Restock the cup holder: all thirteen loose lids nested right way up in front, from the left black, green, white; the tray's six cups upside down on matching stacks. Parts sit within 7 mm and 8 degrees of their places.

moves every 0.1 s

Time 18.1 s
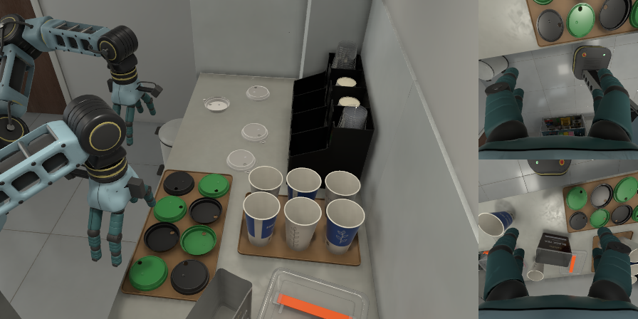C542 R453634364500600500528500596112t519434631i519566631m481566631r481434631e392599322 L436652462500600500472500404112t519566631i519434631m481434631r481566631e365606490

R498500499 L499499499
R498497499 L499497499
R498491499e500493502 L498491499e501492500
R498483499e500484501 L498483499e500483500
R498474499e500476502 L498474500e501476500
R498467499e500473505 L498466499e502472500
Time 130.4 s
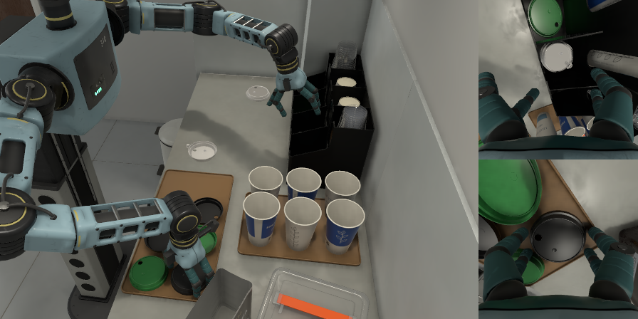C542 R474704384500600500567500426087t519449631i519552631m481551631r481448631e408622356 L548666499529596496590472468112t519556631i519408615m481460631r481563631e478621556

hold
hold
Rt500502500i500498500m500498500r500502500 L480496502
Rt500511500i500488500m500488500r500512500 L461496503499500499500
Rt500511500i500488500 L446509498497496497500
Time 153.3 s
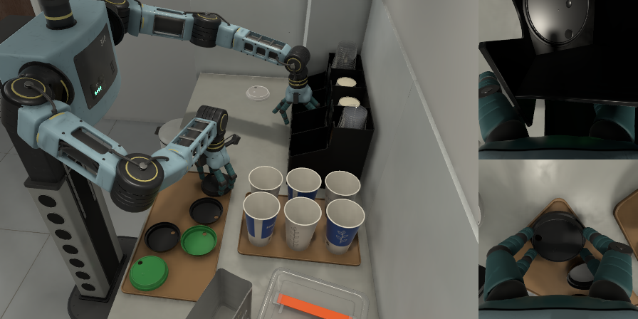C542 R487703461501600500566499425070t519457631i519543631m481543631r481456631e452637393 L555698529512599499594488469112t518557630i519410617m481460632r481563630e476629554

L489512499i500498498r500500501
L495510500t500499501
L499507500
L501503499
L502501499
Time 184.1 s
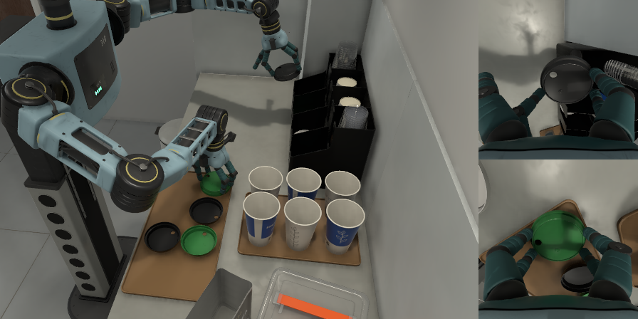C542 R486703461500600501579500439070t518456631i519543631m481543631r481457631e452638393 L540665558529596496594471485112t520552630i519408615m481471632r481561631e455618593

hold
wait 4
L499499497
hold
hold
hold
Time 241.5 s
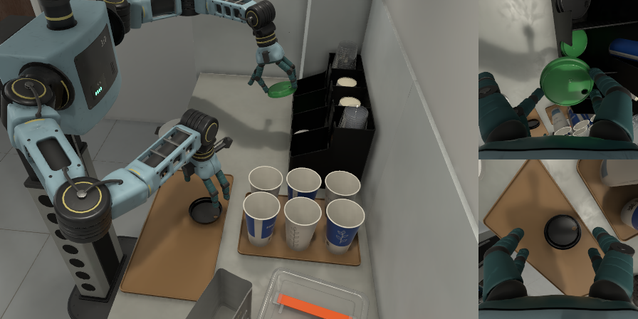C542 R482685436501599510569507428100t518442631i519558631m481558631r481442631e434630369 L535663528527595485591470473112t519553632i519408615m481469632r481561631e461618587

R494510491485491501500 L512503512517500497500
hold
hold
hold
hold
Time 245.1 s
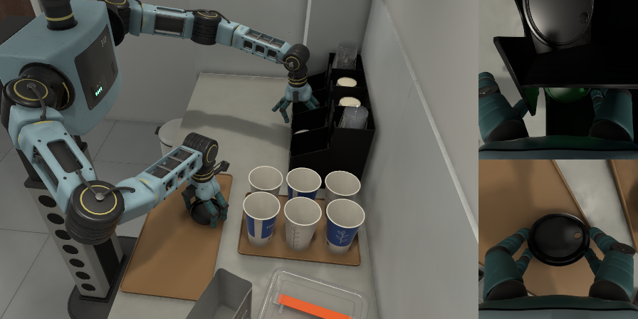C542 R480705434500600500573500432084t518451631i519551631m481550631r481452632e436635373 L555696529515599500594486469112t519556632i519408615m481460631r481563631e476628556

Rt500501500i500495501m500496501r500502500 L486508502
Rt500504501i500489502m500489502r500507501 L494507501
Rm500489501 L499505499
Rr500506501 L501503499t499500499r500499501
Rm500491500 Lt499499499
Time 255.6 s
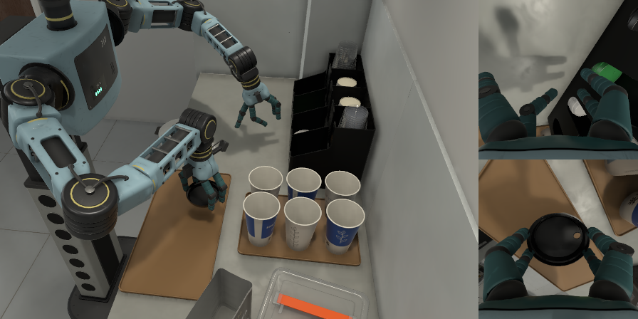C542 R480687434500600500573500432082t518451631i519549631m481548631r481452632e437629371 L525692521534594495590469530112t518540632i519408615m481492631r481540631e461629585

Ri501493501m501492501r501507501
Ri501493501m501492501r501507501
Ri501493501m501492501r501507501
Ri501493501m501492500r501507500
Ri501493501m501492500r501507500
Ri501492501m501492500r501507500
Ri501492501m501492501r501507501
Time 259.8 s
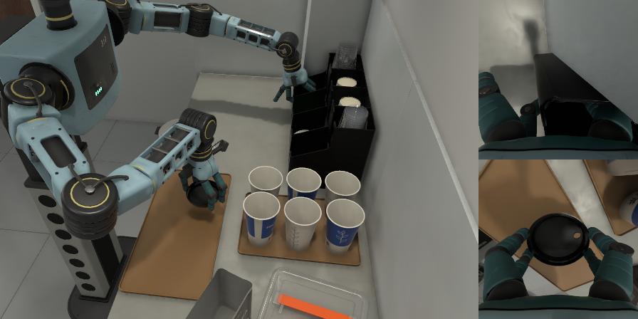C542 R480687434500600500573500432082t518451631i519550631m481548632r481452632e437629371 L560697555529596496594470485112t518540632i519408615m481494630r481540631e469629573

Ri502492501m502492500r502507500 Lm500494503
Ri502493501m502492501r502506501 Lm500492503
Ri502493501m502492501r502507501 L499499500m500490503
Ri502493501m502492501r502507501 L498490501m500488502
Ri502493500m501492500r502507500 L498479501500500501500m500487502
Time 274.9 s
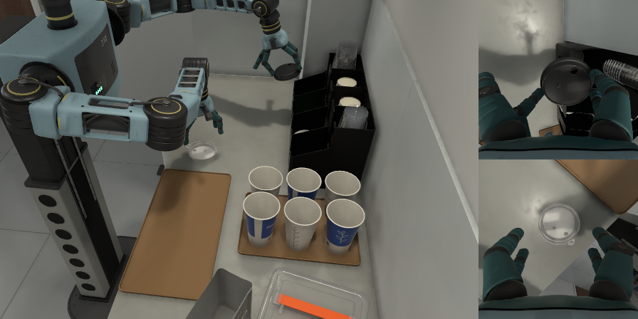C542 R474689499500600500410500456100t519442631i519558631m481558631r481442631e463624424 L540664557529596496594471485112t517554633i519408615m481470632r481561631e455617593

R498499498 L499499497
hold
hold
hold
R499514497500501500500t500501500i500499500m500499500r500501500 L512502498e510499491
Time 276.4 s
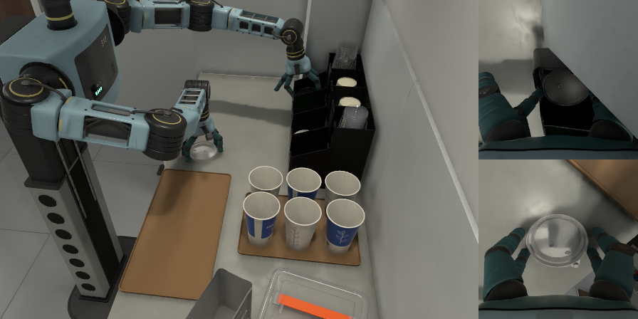C542 R474706498500600500409500458096t519444632i519556631m481556632r481445632e461632425 L560686555525597496596475485112t516554633i519408615m481470632r481561631e471624572

L500528499502500506500
L499517499
hold
hold
hold
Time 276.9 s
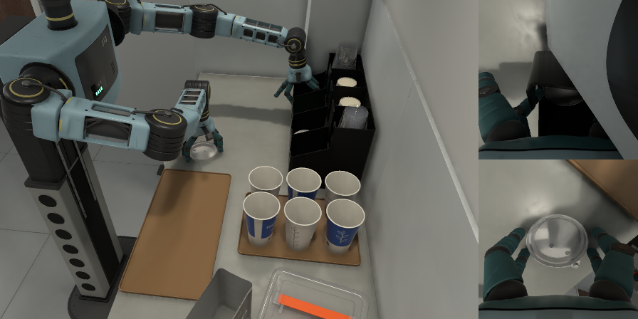C542 R474706498500600500409500458096t519444632i519556631m481556632r481445632e461632425 L560694555520598497597480485112t516554633i519408615m481470632r481561631e474627565

hold
hold
Lt504504497m500487500r500503500
Lt505505495m500483499
Lt505506495m500482499r500503500
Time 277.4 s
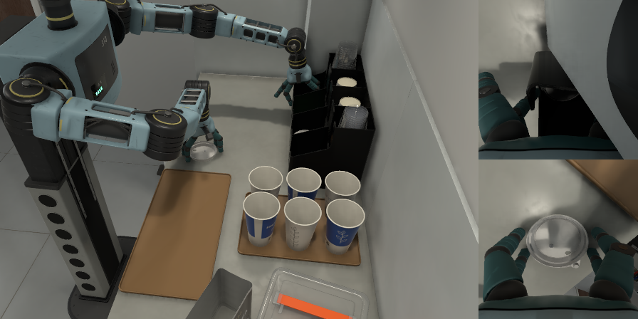C542 R474706498500600500409500458096t519444632i519556631m481556632r481445632e461632425 L560694555520598498597480485112t520556630i519408615m481462632r481563631e474627565

Lt500501500m500493499r500501500
Lt498498502m500502499
Lt497497503m500506500r500499500
Lm500505500
hold
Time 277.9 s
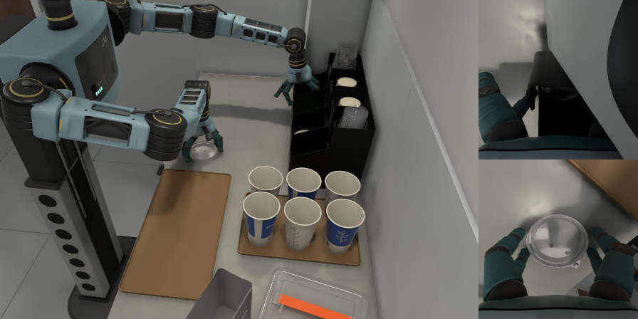C542 R474706498500600500409500458096t519444632i519556631m481556632r481445632e461632425 L560694555520598498597480485112t518556631i519408615m481459631r481563631e474627565

hold
Lm500501500
hold
hold
L498498500
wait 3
Rt500505499i500494500m500495499r500504499 L489501496503500501500
Rt500511499i500488500m500489499r500510499 L481505493506500502500
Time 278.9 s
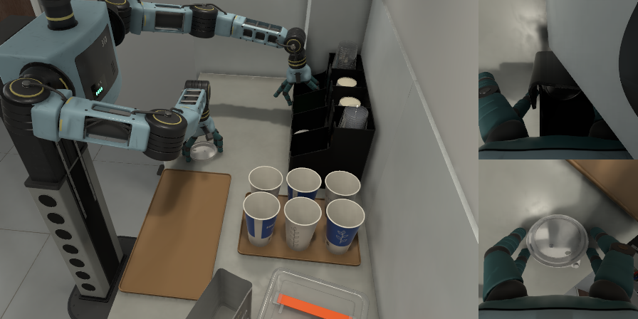C542 R474706498500600500409500458090t519447631i519553631m481553631r481447631e461632425 L559694555519598499597481485112t518556631i519408615m481460631r481563631e474627566

Rt500511500m500489500r500511500 L481509494
Rt500503501i500494501m500495501r500505501 L487512496
Rt500504501i500491501m500491501r500509501 L494510498
Rt500505501i500490501m500489501r500510501 L498508498
Rm500490501 L500504499
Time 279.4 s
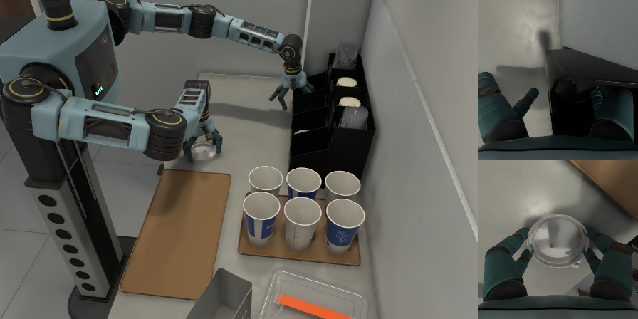C542 R474706498500600500409500458081t519451631i519548631m481549631r481450631e461632425 L556698554518598503597482484112t518556631i519408615m481460631r481563631e472628568

Rm500491501 L501501499
hold
R498498499r500511501
R498493499500501500500 L498499499
R498485499 L496499499
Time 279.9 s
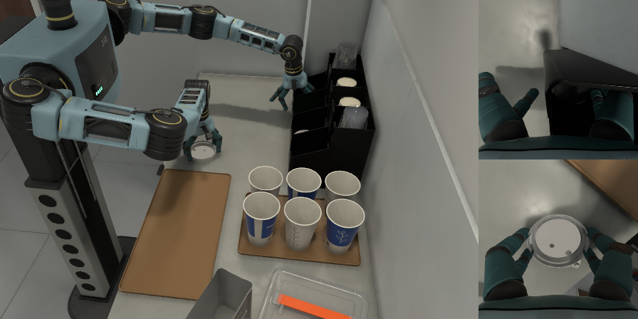C542 R474705498500600500409500459080t519451632i519548631m481549631r481451631e461632425 L556699554518598503597483484112t518556631i519408615m481460631r481563631e472629567

R499472499 L495499499
R499462499 L494499499
R499458499
R499461499
R499473499
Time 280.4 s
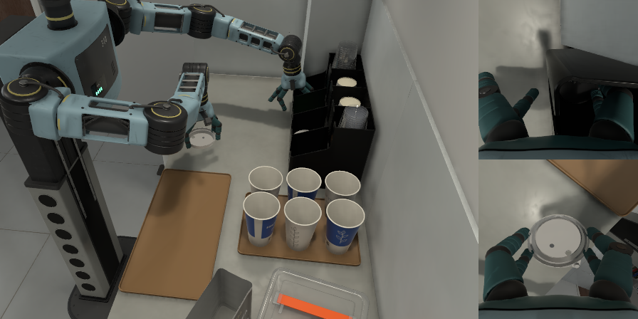C542 R474691498500600500409500459080t519451632i519548631m481549631r481451631e463625423 L555699553518598503597482484112t518556631i519408615m481460631r481563631e472629569

hold
hold
hold
hold
L499485500500500499500
L499470501499500497500
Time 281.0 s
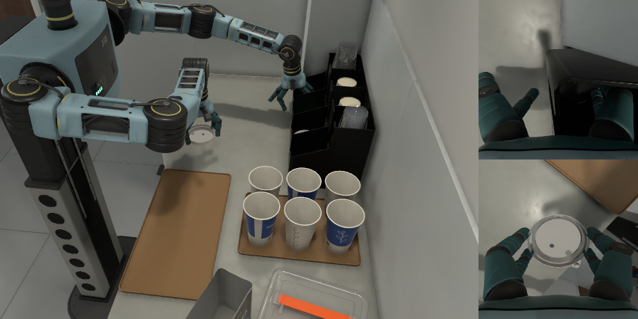C542 R474688498500600500409500459080t519451632i519548631m481549631r481451631e463624423 L555698554518598503597482484112t518556631i519408615m481460631r481563631e471628569

L499454504496500493500
L499444505494500490500
L498438503494500491500
L497438498
R499499499 L496446489
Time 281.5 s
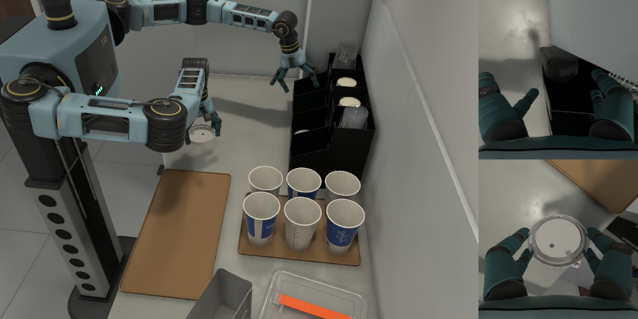C542 R474688498500600500409500459080t519451632i519548631m481549631r481451631e463624423 L555677555528596497595472486112t518556631i519408615m481460631r481563631e467621580

L495458483
L495473485
L496486491
hold
hold
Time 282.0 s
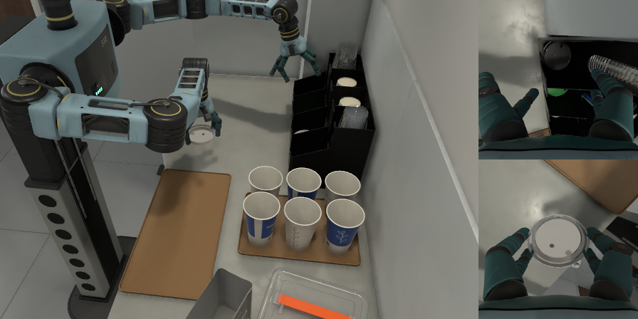C542 R474688498500600500409500459080t519451632i519548631m481549631r481451631e463624423 L554666551529596496595471486112t518556631i519408615m481460631r481563631e467618580

hold
hold
hold
R503493495509511500500 L483495500
R508486491517523500500 L467492501499501499500
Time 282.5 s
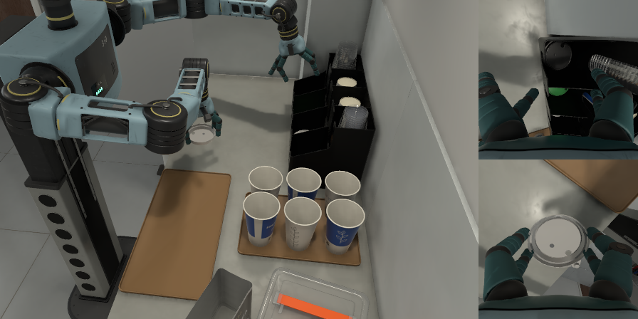C542 R475687498500600504407502464080t519451632i519548631m481549631r481451631e463624422 L552666551529596496595471486112t518556631i519408615m481460631r481563631e466618581

R512479487525534502500 L454489496494501500500
R514475484530540504500 L450488488488502502500
R516474483532542508500 L453489477479503504500
R518474482534542511500 L458491468471504506500
R518475483535540516500 L463492463466504507500
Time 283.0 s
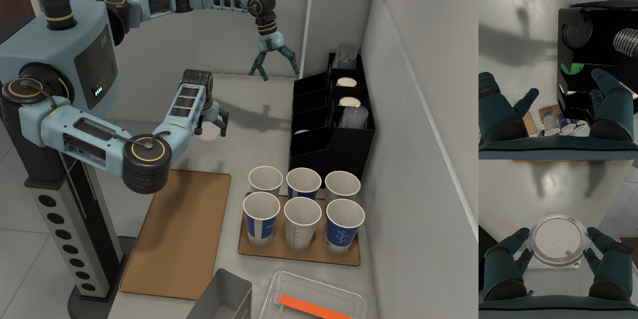C542 R481677493505590543402497519080t519451632i519548631m481549631r481451631e457629398 L535662543526593473595471489112t518556631i519408615m481460631r481563631e454618593

R518475483535538519500 L464492460464504508500
R518475483536536523500e465520457 L465492459463505509500
R518475483536534525500 L464492458463505509500
R518475483537531528500 L465492458463505510500
R518475483537528531500 L465492457463506510500
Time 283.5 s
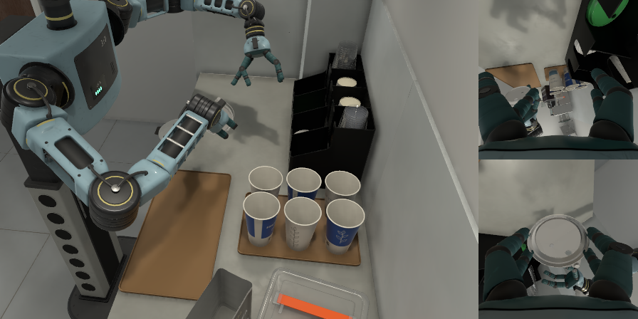C542 R488667487509562578428450548080t519451632i519548631m481549631r481451631e443637381 L520659526512571431598479496112t518556631i519408615m481460631r481563631e446620599

R518476483537525533500 L466492457463506511500
R519476484538522535500 L466493457463507511500
R519476485538518537500 L466493457464507512500
R519476485538514538500 L466494457464508512500e501520495
R517478486536510536500 L467494457465508512500
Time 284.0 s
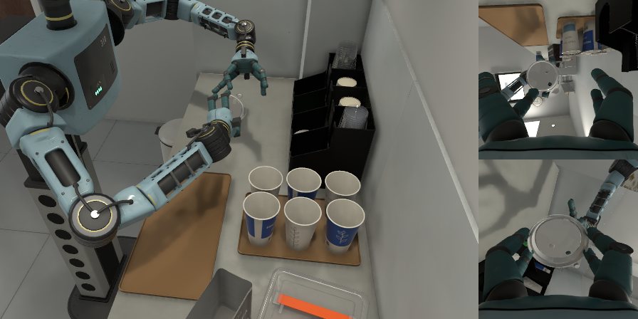C542 R496656482512522597477406524080t519452632i519548631m481549631r481451631e433647377 L506656508496531405599492493112t518556631i519408615m481460631r481563631e443626599

R515481488532506532500 L469495457466508511500
R510487491523503522500 L474496458473506509500
L479496460481505506500
L485497463
L490498466495501502500
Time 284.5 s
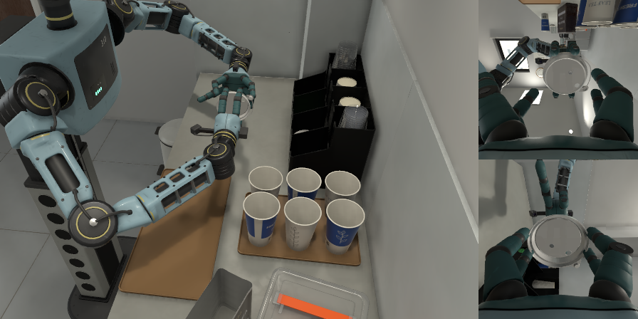C542 R499652479513501599501400501080t519452632i519548631m481549631r481451631e429654380 L498654492487501401599499487112t518556631i519408615m481460631r481563631e446636594

L493499472
R499499500501501500500 L495499478
L497499486
hold
hold
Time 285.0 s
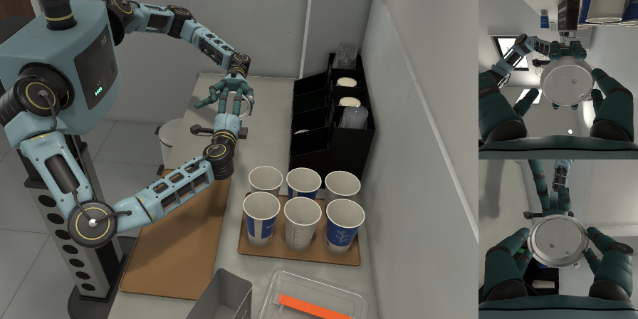C542 R499651479514500599502400500080t519452632i519548631m481549631r481451631e429654381 L497654485487500401599500487112t518557631i519408615m481460631r481563631e449638591

Lt501499500
Lt501498500
Lt501497500
Lt500497500
Lt499497501
Lt498498501
hold
Lt498499501
Lt499499501
L498500500t500499501
L499501501t501499500
L499501501500501500500t502498500
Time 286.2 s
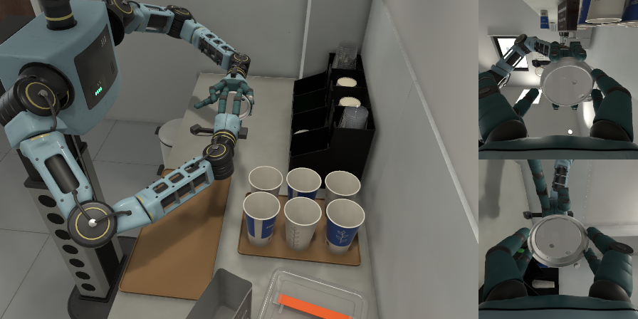C542 R499651479514500599502400500080t519452632i519548631m481549631r481451631e429654381 L497654485487500401599500487112t518556632i519408615m481460631r481563631e449639591

Lt503498499
L499500500
Lt501500499
Lt499501500
Lt498501500
hold
hold
L499500500
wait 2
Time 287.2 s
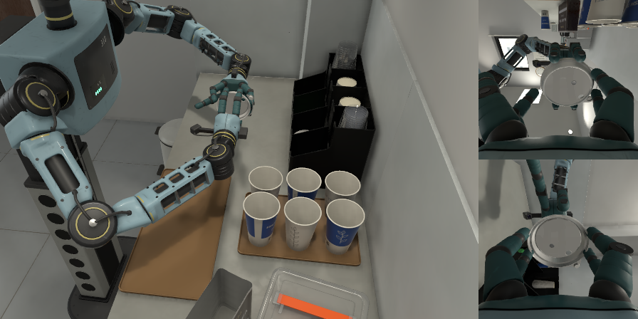C542 R499651479514500599502400499080t519452632i519548631m481549631r481451631e429655381 L497654485486500401599500486112t519555631i519408615m481460631r481563631e449639591

L499500500t500498500m500513500r500497500
hold
Lm500511500
Lm500507499r500497500
Lm500511498r500495501
Lt500499500r500493501
Lt500498501r500492502
Lt500497501r500491503
Lr500490503
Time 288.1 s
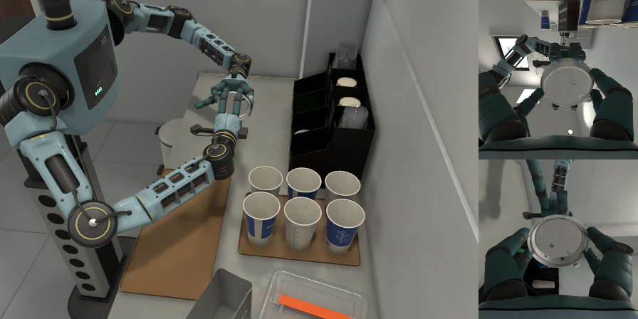C542 R500651479514500599502400500080t519452632i519548631m481549631r481451631e429655381 L497654486486500401599500486112t519553631i519408615m481469631r481561631e449639591

Lt500497501r500489504
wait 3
Rt500503500i500493501m500493501r500508501
Rt500501500i500498500m500498500r500503500
Rt500499500i500501500m500501500r500499500
Rt500497500i500503500m500503500r500497500
Rt500495500i500505500m500505500r500495500
Rt500494500i500507500m500506500r500494500
Ri500505500m500504500r500497500
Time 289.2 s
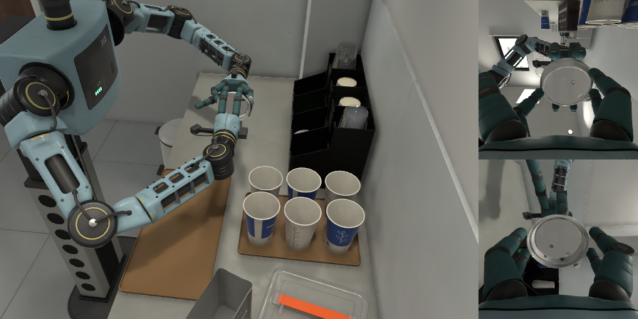C542 R499651479514500599502400499093t519445632i519554632m481555631r481445631e429655381 L497654485486500401599500486112t519552632i519408615m481469631r481560632e449639591

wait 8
R498500501
hold
hold
R499499500
hold
R499499499
R498499490t500498500i500502500m500502500r500498500
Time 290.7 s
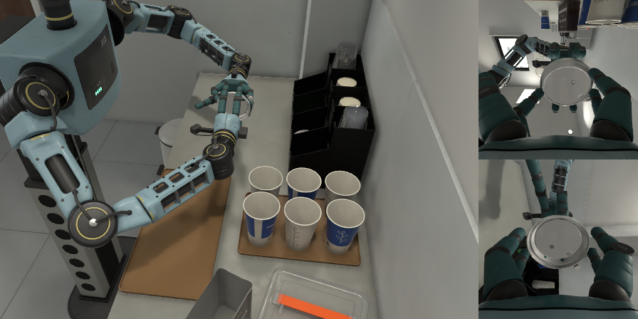C542 R499652480514500599502400499095t519444632i519556632m481556631r481444631e429655381 L497654485486500401599500486112t519552632i519408615m481469631r481560632e449639591

R496499475
R494500463499500499500
R494500458499500496500
R495501462497501491500 L500499505
R496502472496502485500 L502500516
